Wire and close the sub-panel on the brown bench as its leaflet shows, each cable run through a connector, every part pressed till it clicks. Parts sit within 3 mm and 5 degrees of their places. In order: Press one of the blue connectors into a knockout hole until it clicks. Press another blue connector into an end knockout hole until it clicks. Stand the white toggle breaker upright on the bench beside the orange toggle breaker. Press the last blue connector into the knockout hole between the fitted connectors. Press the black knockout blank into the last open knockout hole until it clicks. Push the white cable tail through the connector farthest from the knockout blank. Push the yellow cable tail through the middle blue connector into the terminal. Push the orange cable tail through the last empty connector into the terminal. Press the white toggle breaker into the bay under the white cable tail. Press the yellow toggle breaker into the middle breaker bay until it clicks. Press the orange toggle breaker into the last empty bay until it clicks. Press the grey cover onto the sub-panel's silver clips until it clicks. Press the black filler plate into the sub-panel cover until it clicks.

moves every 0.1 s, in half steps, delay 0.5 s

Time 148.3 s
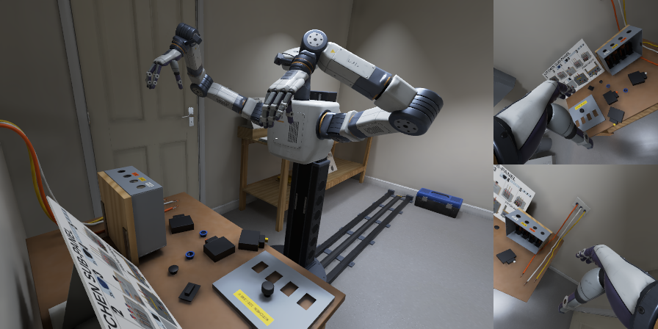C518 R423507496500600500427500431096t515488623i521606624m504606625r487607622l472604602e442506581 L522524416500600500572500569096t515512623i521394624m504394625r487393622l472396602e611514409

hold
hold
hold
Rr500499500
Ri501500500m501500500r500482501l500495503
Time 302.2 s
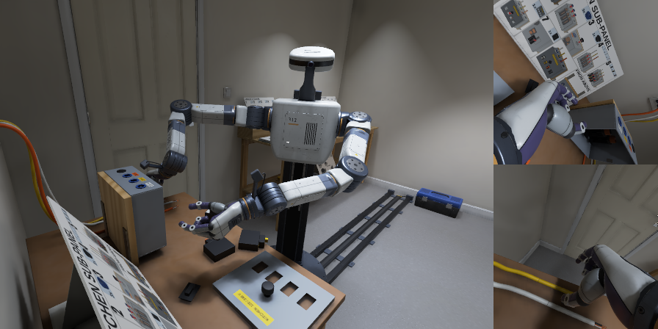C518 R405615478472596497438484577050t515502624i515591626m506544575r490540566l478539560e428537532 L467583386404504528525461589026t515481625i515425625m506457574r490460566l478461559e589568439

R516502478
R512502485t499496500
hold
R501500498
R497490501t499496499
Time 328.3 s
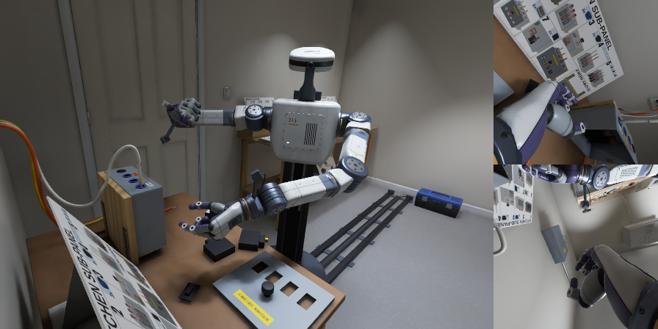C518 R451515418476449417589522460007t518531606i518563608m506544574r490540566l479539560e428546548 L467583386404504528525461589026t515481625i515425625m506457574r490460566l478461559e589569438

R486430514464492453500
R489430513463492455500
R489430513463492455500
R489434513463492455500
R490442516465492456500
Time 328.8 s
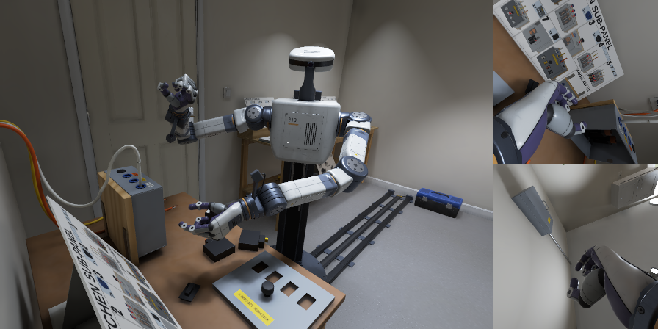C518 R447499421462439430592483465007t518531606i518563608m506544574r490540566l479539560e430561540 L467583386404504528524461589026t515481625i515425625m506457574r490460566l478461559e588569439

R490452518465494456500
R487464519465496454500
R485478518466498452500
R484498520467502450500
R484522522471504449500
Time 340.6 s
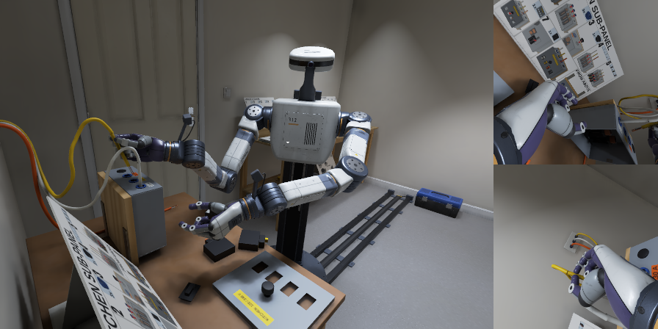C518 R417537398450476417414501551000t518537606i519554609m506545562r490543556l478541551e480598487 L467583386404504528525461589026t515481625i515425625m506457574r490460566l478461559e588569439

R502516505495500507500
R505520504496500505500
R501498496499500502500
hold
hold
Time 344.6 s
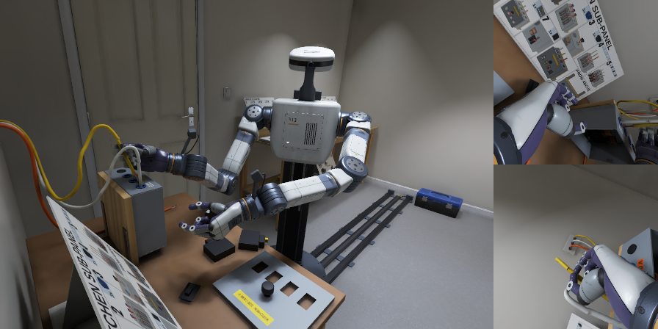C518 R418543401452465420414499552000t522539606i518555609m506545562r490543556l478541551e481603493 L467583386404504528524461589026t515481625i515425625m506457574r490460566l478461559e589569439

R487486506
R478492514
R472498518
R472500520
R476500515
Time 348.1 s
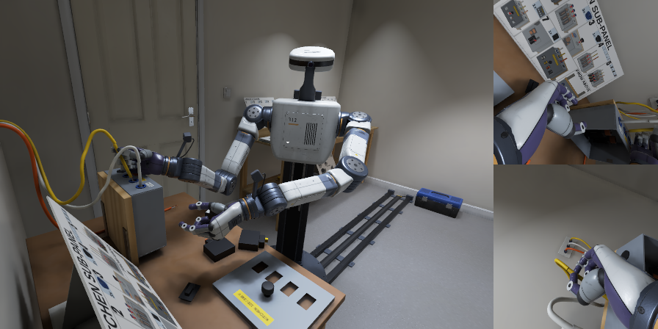C518 R414547405452465420414499552000t522539606i518555609m506545562r490543556l478541551e480605498 L467583386404504528525461589026t515481625i515425625m506457574r490460566l478461559e588569439

R531504502534502493500e508504501
R532506501539502493500e505500498
R529508502539504493500
R523512502538504488500t500521485i505478484
R515516501538504484500t500517488i504482488m500501499r500501499l500501499
R506518500536504481500t499513492i503486492r499501498e490482480
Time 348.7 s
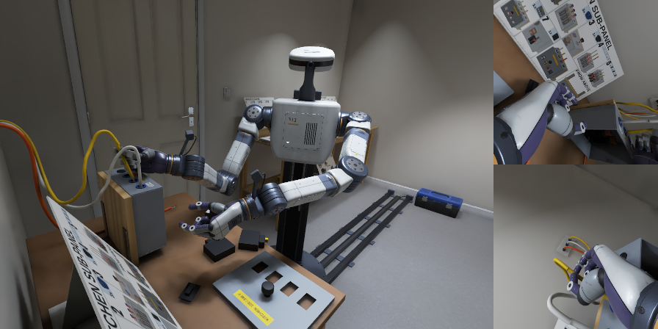C518 R417549406450478416415494552000t521539606i519554609m506545562r490543556l478541551e482607498 L467583386404504528525461589026t515481625i515425625m506457574r490460566l478461559e588569439

R503520503535504480500r499500499e476478483
R501522504529504483500t500515490i503484490e479482488
R501526503522504486500t501518487i504482487m500500501l500500501
R500528500514504490500t500514491i503486491
R500528500511502493500t499513492i502487492
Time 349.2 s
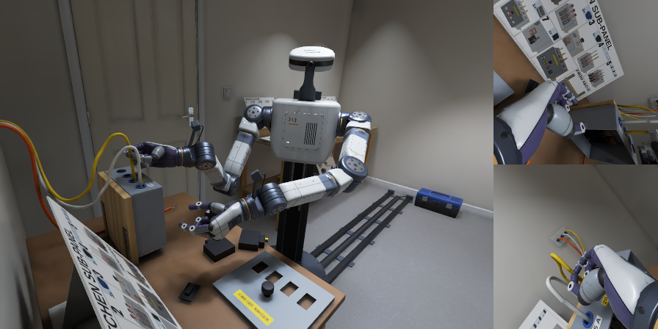C518 R422552406447508415415486551000t521539607i519554609m506545562r490543556l478542551e483605495 L467583386404504528525461589026t515481625i515425625m506457574r490460566l478461559e588569439

R498532499t499515490i503485490
R497532497508500496500t498517489i503483489
R497530497t498519488i504481486l501499500
Rt497520486i504479484
R497518497t497522484i505477481
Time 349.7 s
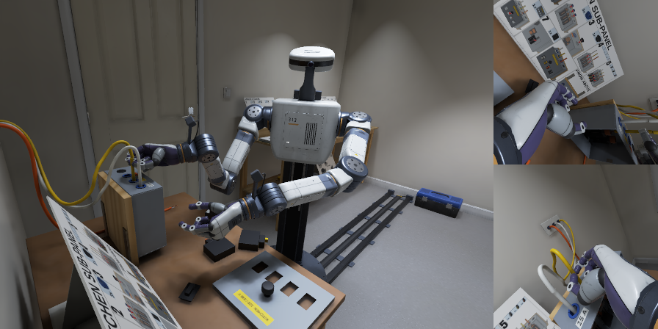C518 R423558406447533422415486551000t522538607i519554609m506546562r489543555l478542550e481602492 L467583386404504528525461589026t515481625i515425625m506457574r490460566l478461559e588568439

R497508497t498523483i506476480
R497500497501502496500
R499492497
R501492498
hold
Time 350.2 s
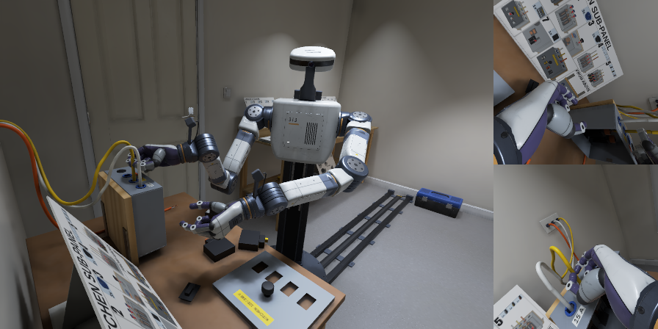C518 R423559407447535423415485551000t524539607i519554610m506546562r489543555l478542550e481602492 L467582387404504528525461589026t515481625i515425625m506457574r490460566l478461559e588569439

hold
R500500500500500500500
hold
hold
hold
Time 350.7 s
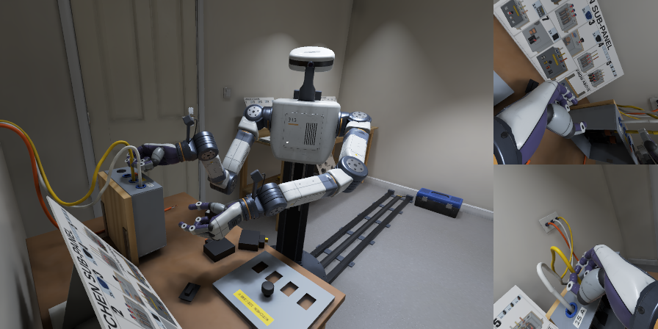C518 R423559406447537424415486551000t522539607i518555610m506546562r489543555l478542550e481601491 L467583386404504528525461589026t515481625i515425625m506457574r490460566l478461559e588569439

Rt499515490i503484489
Rt500503499i501497499
Rt500498500i500501500
Rt500496500i499504500
Rt499493500i498508499m500499502r500499501l500499501
Rt497492500i499508498m500498506r501497503l501497503
Rt497497499i500504498m500498507r500499505l500499504
Rt497501499i500500499m500499507r500499504l501499503
Ri500498500m500500506r500499506l501500506
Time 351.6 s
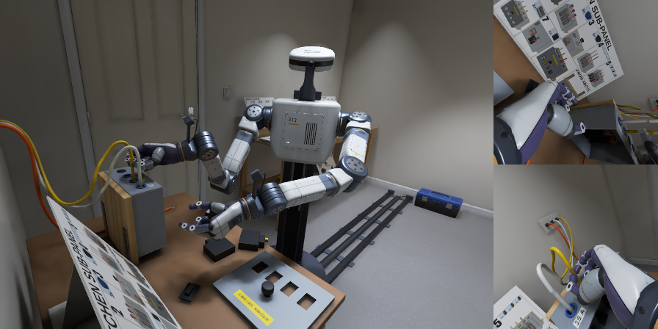C518 R423559407447537423415486551000t522537607i518557610m506546562r489543555l478542550e481601491 L467583386404504528525461589026t515481625i515425625m506457574r490460566l478461559e588569439

Rm500500502
R501498503m500500502r500500504
R506492506t499500500r500500502
R510488514l500500501
R516486521r500500501
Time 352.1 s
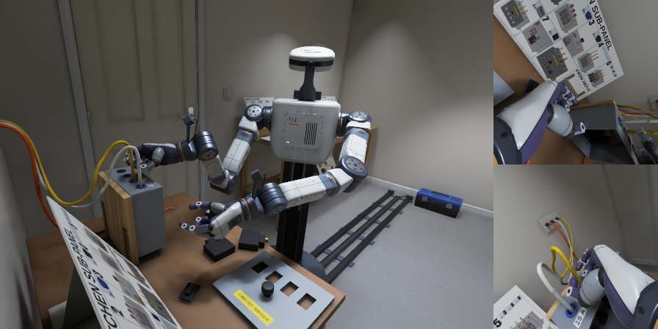C518 R423559406447537424415486551006t519532606i518563608m506543571r490541560l478539555e481601491 L467583386404504528525461589026t515481625i515425625m506457574r490460566l478461559e588569439

R517488525m500501501
R514490520
R508494513
R504498506
hold
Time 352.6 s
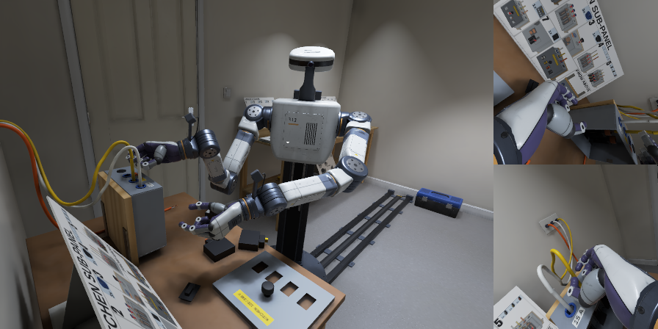C518 R424557408447537424415486551005t517532606i518562608m506543573r490540565l479539559e481601491 L467583386404504528525461589026t515481625i515425625m506457574r490460566l478461559e588569439

hold
R512492519t500498500i500501499
R522490540501500496500
R520514558510502489500i500501500
R507548564519506481500
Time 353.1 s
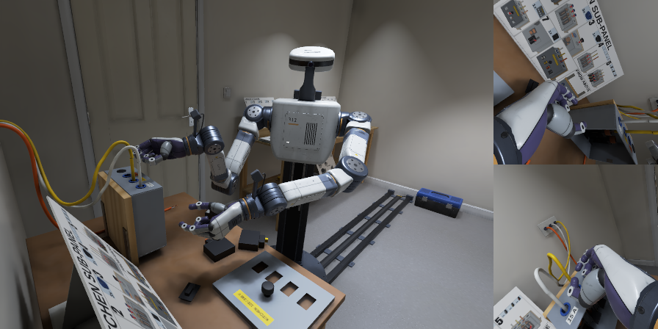C518 R427555412447538424415486551005t517532606i518562608m506544574r490540566l478539560e482603492 L467583386404504528525461589026t515481625i515425625m506457574r490460566l478461559e588569439

R492574559525508477500
R482588551528510474500e501520528
R480590546528510474500e499516527
R478592545528510474500e500516525
R478590545526508473500e502514524
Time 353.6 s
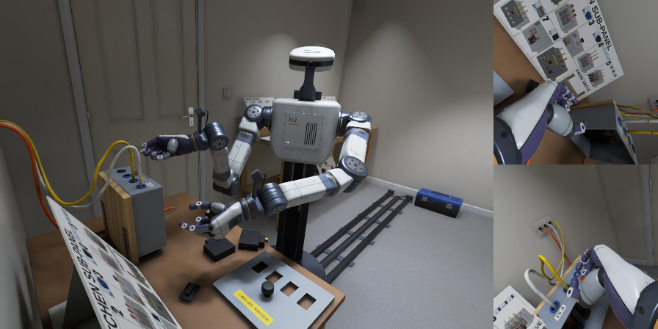C518 R430559422449546427415488552008t517531606i518563608m506544574r490540566l478539560e484606495 L467583386404504528525461589026t515481625i515425625m506457574r490460566l478461559e588569439

R478594545529508472500
R478592545529510472500
R478592545528510474500
R478592545528508474500
R478590543526508473500
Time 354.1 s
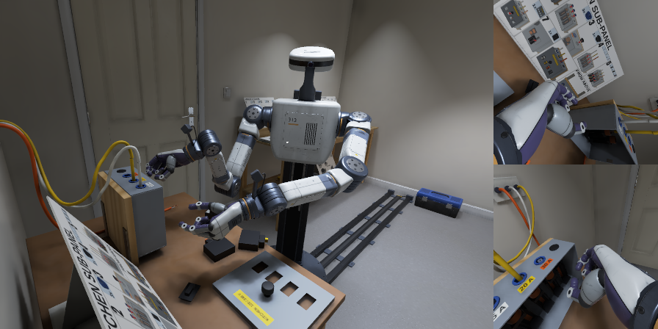C518 R426582435457572445418494556008t517531606i518563608m506544574r490540566l478539560e485610502 L467583386404504528525461589026t515481625i515425625m506457574r490460566l478461559e589569439

R481572536523508478500
R487552525516506484500
R495526513
hold
R500500500
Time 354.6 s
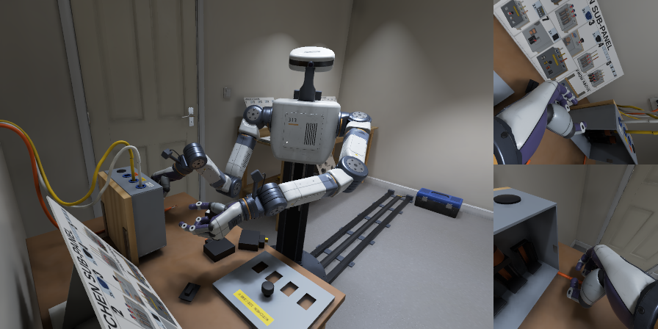C518 R420607448474591467421499562008t517531606i518563608m506544574r490540566l478539560e485613507 L467583386404504528524461589026t515481625i515425625m506457574r490460566l478461559e589569439

hold
hold
R499512497502502501500
R496522494
R494532492500502500500
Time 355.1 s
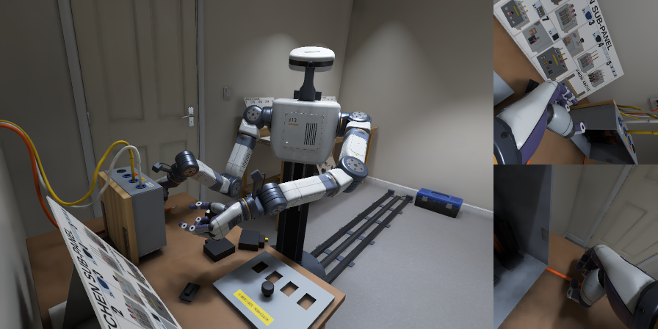C518 R419614451479594474423500564008t517531606i518563608m506544574r490540566l478539560e485613508 L467583386404504528525461589026t515481625i515425625m506457574r490460566l478461559e589569439

R493536491500502500500
R494534492
R494528494500502500500
R495520496
R497514497
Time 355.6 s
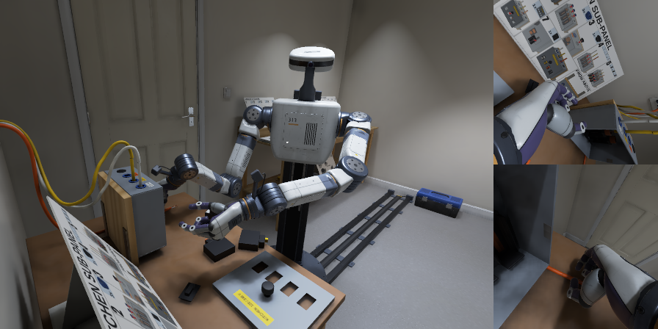C518 R418618450479595475423500564008t517531606i518563608m506544574r490540566l478539560e485613508 L467583386404504528525461589026t515481625i515425625m506457574r490460566l478461559e589569439

hold
hold
Rt500500501
hold
hold
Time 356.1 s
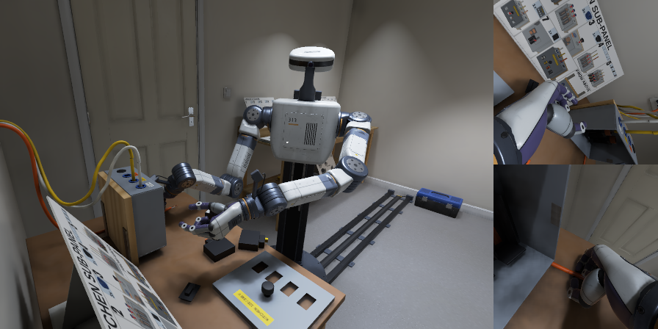C518 R417624449478595476424500566008t517531606i518563608m506544574r490540566l478539560e487614508 L467583386404504528525461589026t515481625i515425625m506457574r490460566l478461559e589569439

Rt500505500i500495500
hold
Ri501495500
Ri501495500
Ri501495500
Rt500496500i500495500
Rt501505497i501494496m500500499r500500499l500500499
Rt502515492i503487491m500500497r500500497l501500497
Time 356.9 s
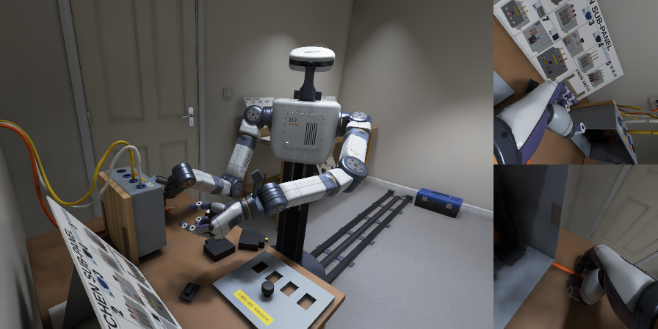C518 R417624449478594475424500566002t518535606i518559608m506544574r490540566l478539560e487614508 L467583386404504528525461589026t515481625i515425625m506457574r490460566l478461559e589569439

R501504498t503522486i504483486m500500497
Rt502521487i504483487m500500497r500500497l501501497
Rt503522486i505481486m500500497r500500497l501500498
Rm500500497l500500498
Ri505480485m500500497r500500497l500500498
